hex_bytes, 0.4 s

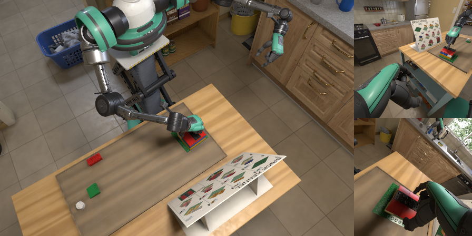R 21 1017 530, -8 100 -2, 81 7 58, 49, tips 15 4 122, 15 92 124, 6 43 73, -10 41 64, -22 39 57. L 372 954 877, -57 82 -12, -21 0 98, 38, tips 15 -10 124, 15 -84 125, 6 -43 74, -10 -40 66, -21 -39 59. Base. Camera 2014, -3 86 50, 100 4 0

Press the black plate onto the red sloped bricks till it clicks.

7B66E78088A557980270D8008008007FD80E80280080280D8017FE80F80B7FC810800800800800800800990800800800800800800800800800800800800800800800800800800
